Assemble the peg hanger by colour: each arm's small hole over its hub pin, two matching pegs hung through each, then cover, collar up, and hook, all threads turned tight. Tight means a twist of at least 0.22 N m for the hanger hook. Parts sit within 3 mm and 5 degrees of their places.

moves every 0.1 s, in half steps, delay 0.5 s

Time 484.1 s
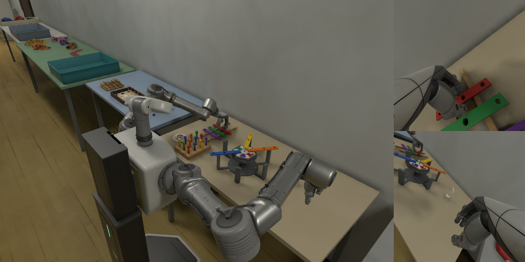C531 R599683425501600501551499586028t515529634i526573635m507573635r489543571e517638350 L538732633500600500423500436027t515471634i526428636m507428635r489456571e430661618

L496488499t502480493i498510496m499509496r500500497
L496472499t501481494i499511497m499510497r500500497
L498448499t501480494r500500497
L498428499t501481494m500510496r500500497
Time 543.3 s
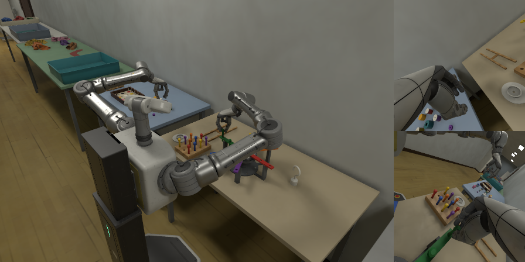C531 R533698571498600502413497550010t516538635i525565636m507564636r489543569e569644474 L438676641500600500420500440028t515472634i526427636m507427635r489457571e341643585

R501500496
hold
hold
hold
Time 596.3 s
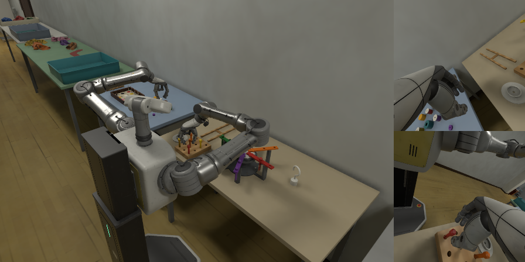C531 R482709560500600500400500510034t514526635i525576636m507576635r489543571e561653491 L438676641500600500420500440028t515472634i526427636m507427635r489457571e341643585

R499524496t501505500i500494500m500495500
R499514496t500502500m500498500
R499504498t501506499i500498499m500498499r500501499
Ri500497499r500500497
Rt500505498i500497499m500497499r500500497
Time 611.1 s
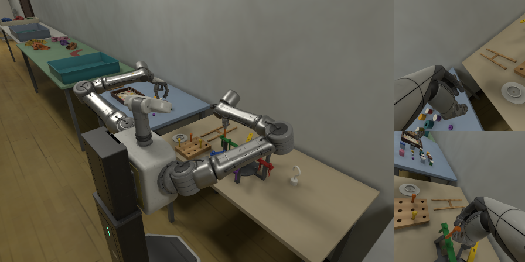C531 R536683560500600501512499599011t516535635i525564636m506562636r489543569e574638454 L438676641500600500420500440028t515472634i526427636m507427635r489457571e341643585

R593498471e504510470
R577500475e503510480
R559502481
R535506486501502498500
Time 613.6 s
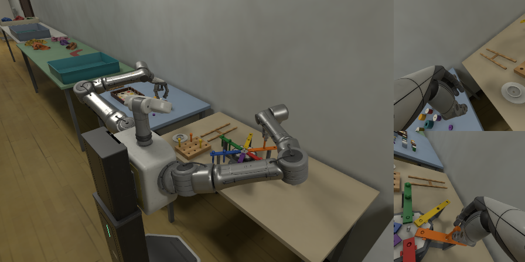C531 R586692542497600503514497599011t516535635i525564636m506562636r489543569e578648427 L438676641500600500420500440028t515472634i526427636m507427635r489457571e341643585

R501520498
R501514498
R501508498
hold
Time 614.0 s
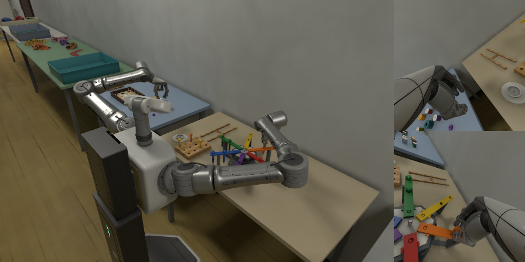C531 R586701542497600503514498599011t516535635i525564636m506562636r489543569e579652427 L438676641500600500420500440028t515472634i526427636m507427635r489457571e341643585

R499500498
hold
hold
Rt501503500i500498500m500499500
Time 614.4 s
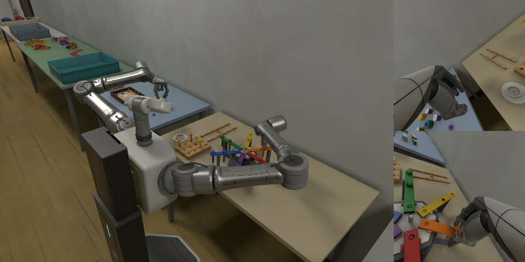C531 R586706542497600503514498599011t516535635i525564636m506562636r489543569e579654427 L438676641500600500420500440028t515472634i526427636m507427635r489457571e341643585

R499500496t500501500i500499500m500499500
Rt500499500i500501500m500501500
R501498498
R501488498t500499500i500502500m500501500
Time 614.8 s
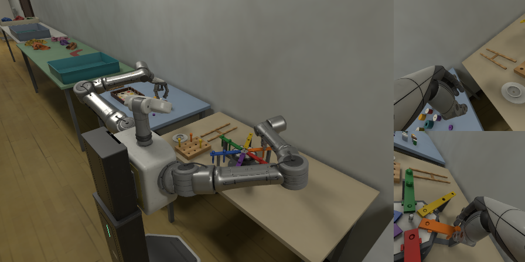C531 R586706542497600503514497599011t516535635i525564636m506562636r489543569e579654427 L438676641500600500420500440028t515472634i526427636m507427635r489457571e341643585

R499476498t500499500i500502500m500502500
R492464500t499497500i500504500m500503500
R480462505t499495499i500506499m500507499r500500501
R458474518t499493499i500508499m500509499
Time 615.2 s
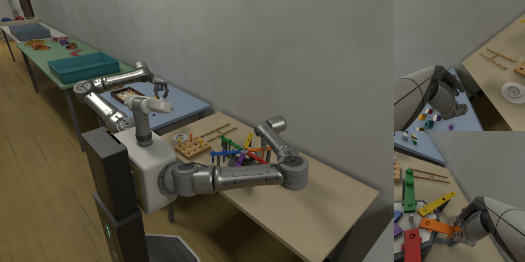C531 R586706542497600503514497599013t516534635i525564636m506563636r489543569e579654426 L438676641500600500420500440028t515472634i526427636m507427635r489457571e341643585

R436490530500498500500t499494499i501507500m500509500r500500502
R417498540
R405498545501498498500e499492558
R401500546499498498500
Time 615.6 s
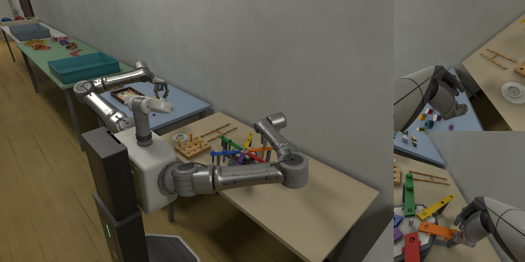C531 R585701542497600503515497599018t515532635i525567636m506565636r489543569e579652427 L438676641500600500420500440028t515472634i526427636m507427635r489457571e341643585

R400498548
R401500546
R401498546500498500500
R401498546
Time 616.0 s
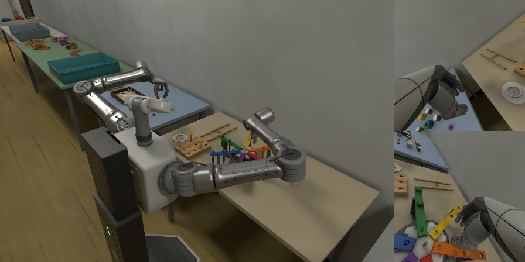C531 R570699550497600503514497599033t514526634i526575636m506575636r489543571e579651433 L438676641500600500420500440028t515472634i526427636m507427635r489457571e341643585

R401498546500498500500e477492585
R398498547
R401498546
R401498546500498500500
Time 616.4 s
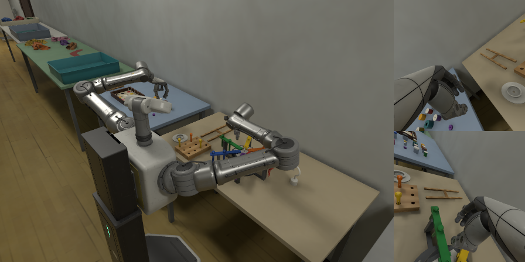C531 R548699561498600502513498599034t514525634i526575636m506576636r489543571e578650448 L438676641500600500420500440028t515472634i526427636m507427635r489457571e341643585

R403498546501498498500
R401498546e448490587
R401498546500498500500
R406504543
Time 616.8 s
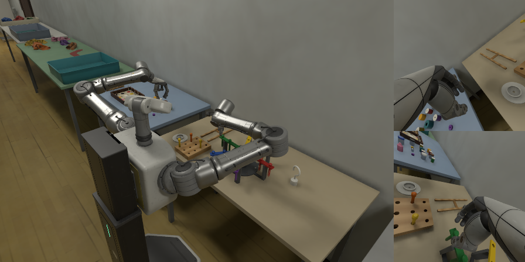C531 R526699571499600501512499599034t514525634i526575636m506576636r489543571e573648467 L438676641500600500420500440028t515472634i526427636m507427635r489457571e341643585

R413512539
R434530530501500498500
R458546518
R480542507
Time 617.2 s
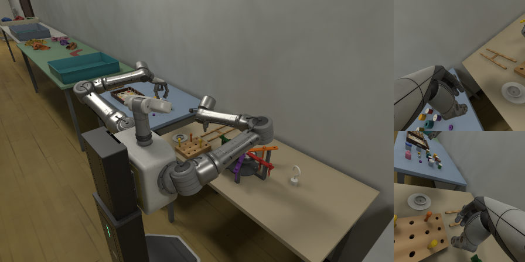C531 R504699582499600501511499599034t514525634i526575636m506576636r489543571e563647486 L438676641500600500420500440028t515472634i526427636m507427635r489457571e341643585

R494528500
R499514496
R499504496
hold
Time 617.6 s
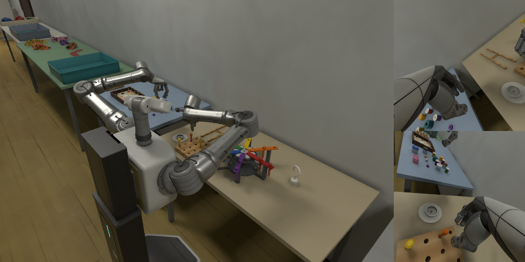C531 R487704590501600499510501599034t514525634i526575636m506576636r489543571e551648502 L438676641500600500420500440028t515472634i526427636m507427635r489457571e341643585

hold
R501510498t500502500i500497500m500498500e499506502
R501522496t501505500i500494500m500494500e499514504
R499526496t501509500i500491500m500491500e501516502
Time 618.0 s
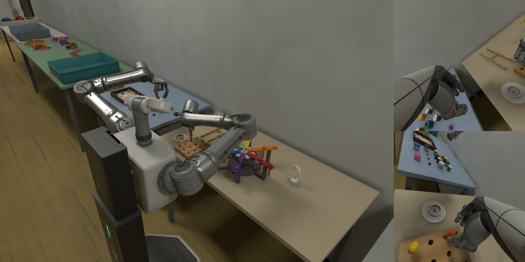C531 R486709591500600500510500599034t514525634i526575636m506576636r489543571e549653505 L438676641500600500420500440028t515472634i526427636m507427635r489457571e341643585

R499524498t502510501
R499514498t501504500i500494499m500494499
Rt501503500i500496500m500495500
Rt500503499i500498499m500499499
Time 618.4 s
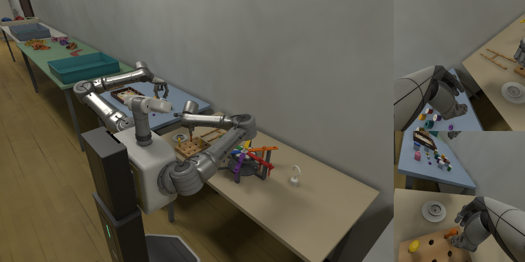C531 R486711591500600500510500599031t515526634i526574636m506574636r489543571e549654505 L438676641500600500420500440028t515472634i526427636m507427635r489457571e341643585

Rt500506498i499498499m500499499r500500498
Rt500503500i499499500m500498500r500500497
Rt500501501i499499500m500498500
hold
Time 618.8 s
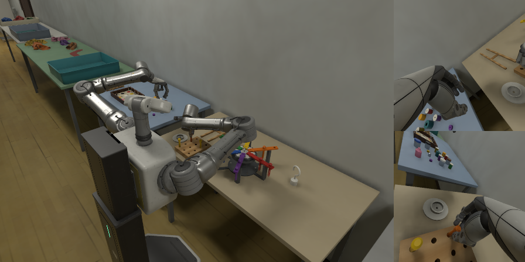C531 R485716591500600500510500599013t516535635i526565635m506565635r489543571e550657505 L438676641500600500420500440028t515472634i526427636m507427635r489457571e341643585

Rt500502500m500498500
Rt501505499
hold
hold
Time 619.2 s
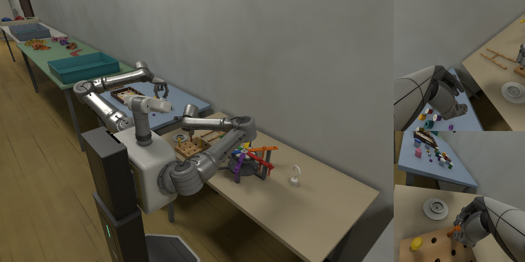C531 R485716591500600500510500599011t516537634i525564636m506564635r489544569e550657505 L438676641500600500420500440028t515472634i526427636m507427635r489457571e341643585

hold
hold
hold
R501488496
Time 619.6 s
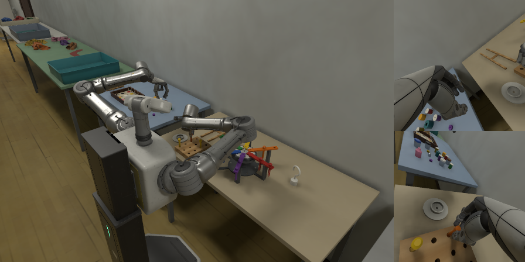C531 R485716591500600500510500599011t516537635i525564635m506563636r489543568e550657505 L438676641500600500420500440028t515472634i526427636m507427635r489457571e341643585

R501474496
R501450498
R499430498
R501410496e495442488
R508400494e494436484
R526406488e508444471
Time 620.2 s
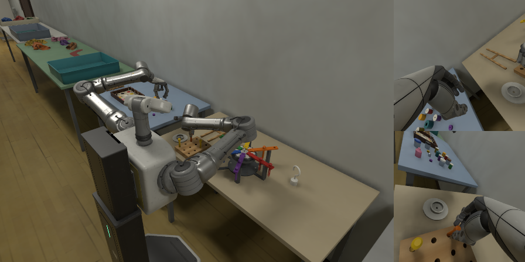C531 R485715591500600500510500599011t516537635i525564635m506564636r489543568e550656505 L438676641500600500420500440028t515472634i526427636m507427635r489457571e341643585

R545424479
R570450469500502500500
R588474464
R597488462500502500500
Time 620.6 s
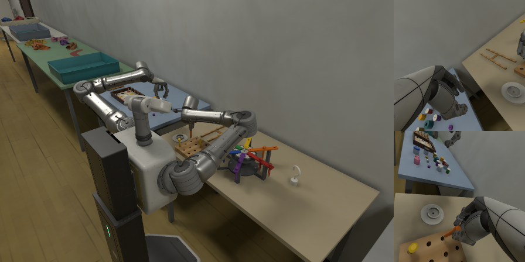C531 R486701591500600500510500599011t516537635i525564635m506564636r489543568e549647503 L438676641500600500420500440028t515472634i526427636m507427635r489457571e341643585

R600496460
R600500458498504499500e545510431
R598498458e539506432
R598498460500502500500e535510433
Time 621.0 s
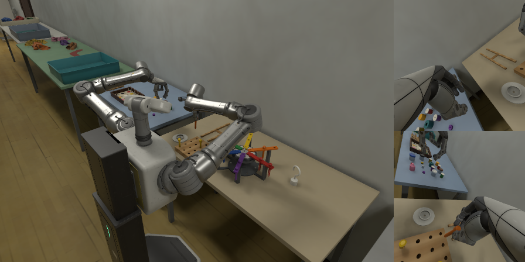C531 R495685587500600500511500599011t516537635i525564635m506564636r489543568e554638495 L438676641500600500420500440028t515472634i526427636m507427635r489457571e341643585

R598498460500502500500e530510435
R600498460500504500500
R600498460
R600500460500502500500
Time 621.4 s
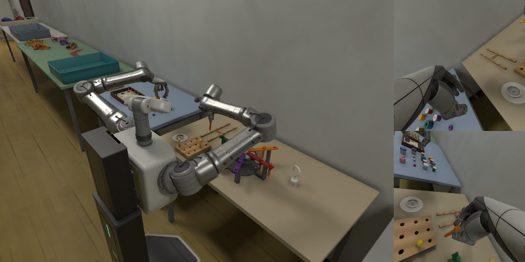C531 R517683579500600500512500599011t516537635i525564635m506564636r489543568e565640479 L438676641500600500420500440028t515472634i526427636m507427635r489457571e341643585

R598498460498504499500
R598498458
R598498460501504498500e509504451
R598498460
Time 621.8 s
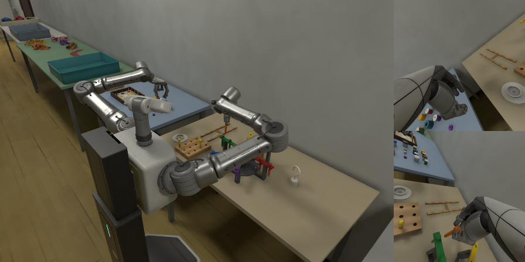C531 R539683571500600500514500599011t516537635i525564635m506564636r489543568e573642464 L438676641500600500420500440028t515472634i526427636m507427635r489457571e341643585

R598498460500502500500
R600498458500504500500
R595498461
R579500467
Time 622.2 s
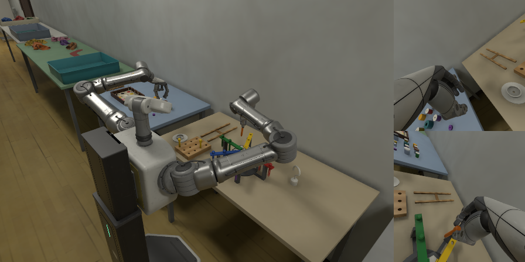C531 R562683563500600500516500599011t516537635i525564635m506564636r489543568e577645451 L438676641500600500420500440028t515472634i526427636m507427635r489457571e341643585

R561502473
R538506483501502498500
R517512490
R505510495
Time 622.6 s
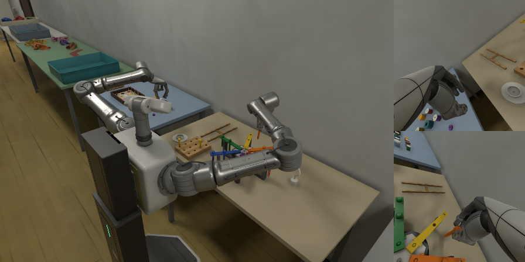C531 R584683554500600500519500598011t516537635i525564635m506564636r489543568e578647441 L438676641500600500420500440028t515472634i526427636m507427635r489457571e341643585

hold
hold
hold
hold
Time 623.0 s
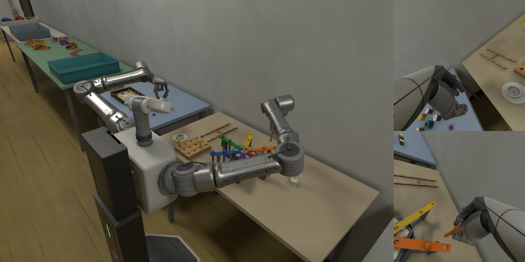C531 R597684549500600500520500598011t516537635i525564635m506564636r489543568e579649438 L438676641500600500420500440028t515472634i526427636m507427635r489457571e341643585

R507504483499500498500
R514510471499500496500e500500477
R512512472500500494500
R507512481500500494500
R503508490
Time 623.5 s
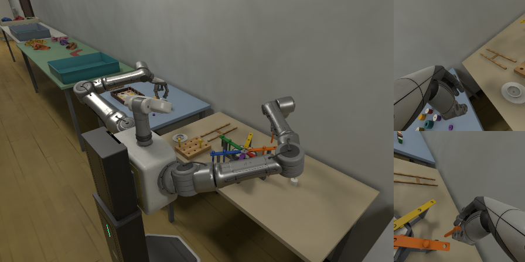C531 R598686549500600500520500598011t516537635i525564635m506564636r489543568e579650438 L438676641500600500420500440028t515472634i526427636m507427635r489457571e341643585

R501506496
R499506498
R499508498
R499512496
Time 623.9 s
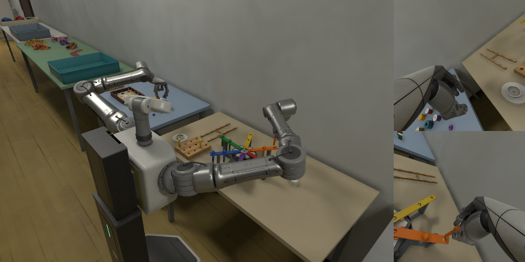C531 R600688545503600500520500598011t516537635i525564635m506564636r489543568e579649434 L438676641500600500420500440028t515472634i526427636m507427635r489457571e341643585

R499520496
R501530498
R501540498
R499544496
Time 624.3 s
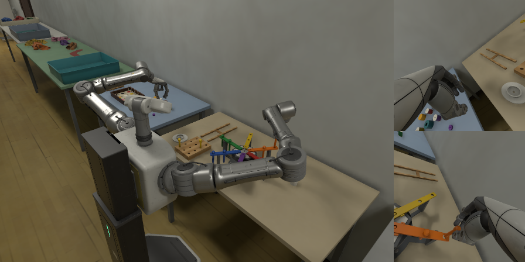C531 R601690544505600499520500598011t516537635i525564635m506564636r489543568e579650433 L438676641500600500420500440028t515472634i526427636m507427635r489457571e341643585

R499542496
R499532496
R499522498
R499514498
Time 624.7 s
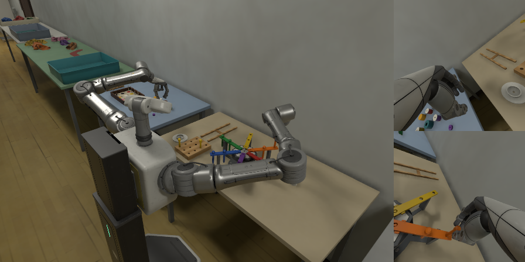C531 R601694544505600499520500598011t516537635i525564635m506564636r489543568e580653432 L438676641500600500420500440028t515472634i526427636m507427635r489457571e341643585

R501506498
hold
hold
hold
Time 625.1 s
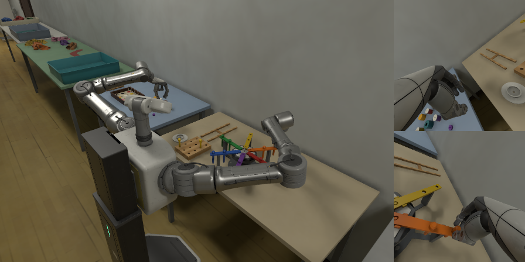C531 R601703544505600499520500598011t516537635i525564635m506564636r489543568e580657432 L438676641500600500420500440028t515472634i526427636m507427635r489457571e341643585

R499500498t500501500i500499500m500499500
Rt500499500i500499500m500499500
Ri500501500m500501500
hold
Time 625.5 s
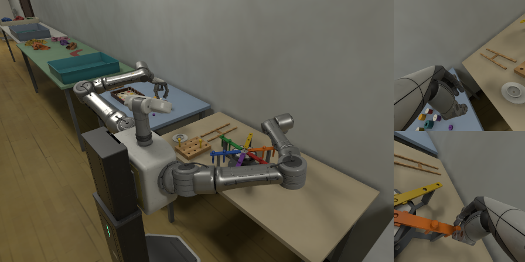C531 R601706544505600499520500598011t516537635i525564635m506564636r489543568e580658432 L438676641500600500420500440028t515472634i526427636m507427635r489457571e341643585

R499488498t500499500i500502500m500502500
R499476498i500502500m500502500e498484501
R494466498t499495500i500505500m500505500
R484464500t499493499i500508500m500507499r500500501
R463474509t499491499i500510500m500509499r500500502
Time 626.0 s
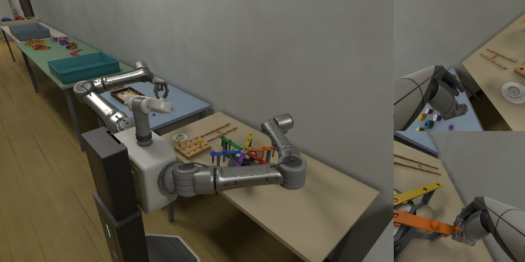C531 R601706544505600499520500598013t516536635i525565636m506564636r489543568e580659432 L438676641500600500420500440028t515472634i526427636m507427635r489457571e341643585

R440490515499498502500t499494499r500500502
R420498522i500502500r500500502
R406498527501496502500
R397498528
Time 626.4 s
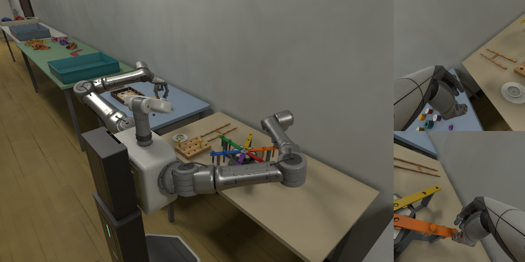C531 R600701544505600500520499598020t515533635i525569636m506568636r489543568e580656432 L438676641500600500420500440028t515472634i526427636m507427635r489457571e341643585

R397498528e498494539
R397498528499496502500e496490545
R400500527
R399500529501496502500
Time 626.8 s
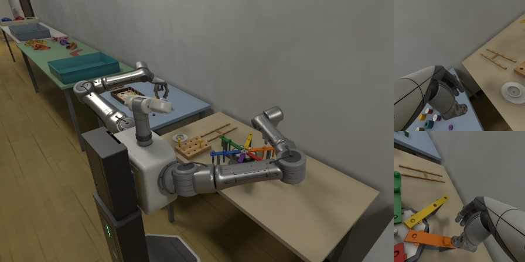C531 R586699548504600499519500598034t514526634i525577636m506576635r489543571e580654434 L438676641500600500420500440028t515472634i526427636m507427635r489457571e341643585

R400498527501496502500
R398498526
R397498528499496502500
R399498529e481494571
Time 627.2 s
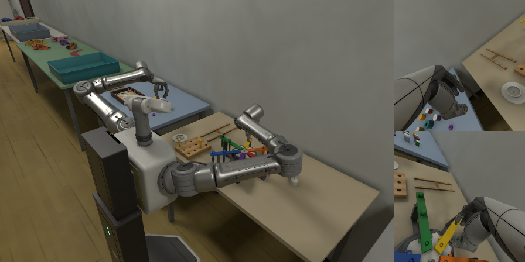C531 R563698555503600500516500599034t514526634i525576635m506576635r489543571e579653442 L438676641500600500420500440028t515472634i526427636m507427635r489457571e341643585

R400498527501496502500e477492572
R400498527
R400500527499498502500
R404506526499496502500
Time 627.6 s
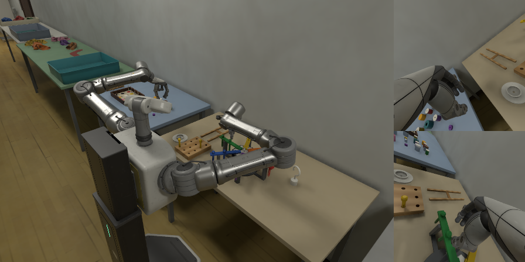C531 R540699562503600500514499599034t514526634i525576635m506576635r489543571e578653455 L438676641500600500420500440028t515472634i526427636m507427635r489457571e341643585

R413514524
R436532516501498502500
R461546508
R481540501
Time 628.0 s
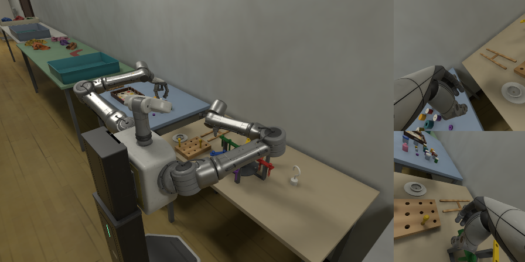C531 R518698568501600500512500599034t514526634i525576635m506576635r489543571e572651471 L438676641500600500420500440028t515472634i526427636m507427635r489457571e341643585

R494528498e495516509
R499514498
hold
hold
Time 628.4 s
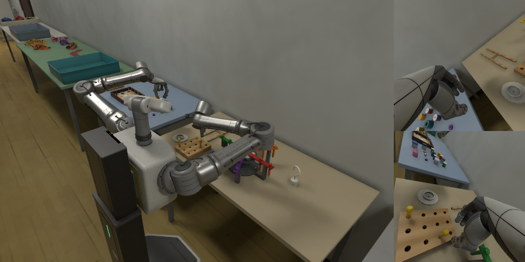C531 R501704573500600500510500599034t514526634i525576636m506576635r489543571e565654486 L437676641500600500420500440028t515472634i526427636m507427635r489457571e341643585

hold
R501510498t501504500i501496500m500496500
R501524498t501507500i501493500m500493500
R499528496t502510500i500490500m500490500
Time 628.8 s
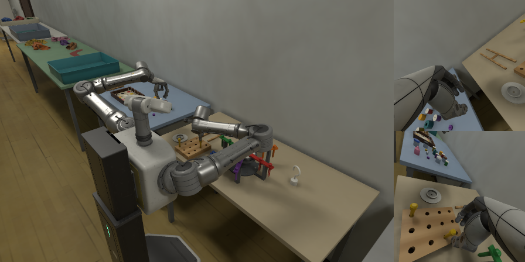C531 R500709574500600500510500600034t514526634i525576636m506576635r489543571e564658488 L438676641500600500420500440028t515472634i526427636m507427635r489457571e341643585

R499524496t502509500i500494500m500495500
R499514498t500503500i500494500m500494500
Rt500503500i500496500
Rt500502499i499497499m500497499r500500499
Rt500505499i499498499m500498499r500500497
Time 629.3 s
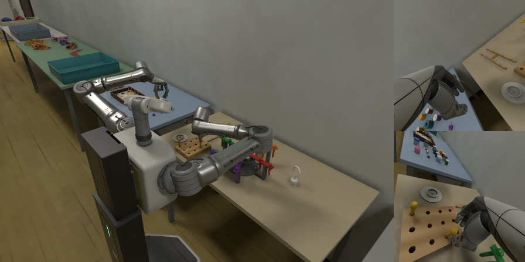C531 R500712574500600500510500600027t515529634i526572636m506572636r489543571e565660488 L438676641500600500420500440028t515472634i526427636m507427635r489457571e341643585

Rt500502500i499499500m500498500
Rt500501501
hold
hold
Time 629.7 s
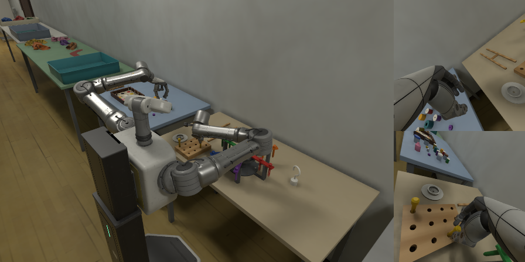C531 R500716574500600500510500599012t516536634i526564636m506564636r489543571e565663488 L438676641500600500420500440028t515472634i526427636m507427635r489457571e341643585

Rt501504499m500498499
Rt501505499i500498500m500497499
hold
hold
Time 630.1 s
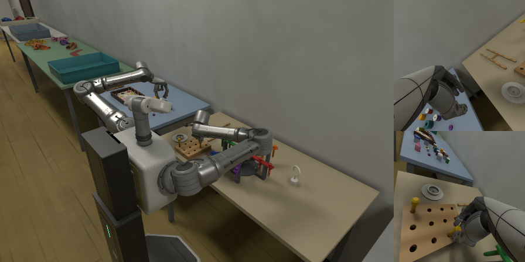C531 R500716574500600500510500600011t516536635i525564636m506564636r489543568e565663488 L438676641500600500420500440028t515472634i526427636m507427635r489457571e341643585

hold
hold
R501488496
R501474496
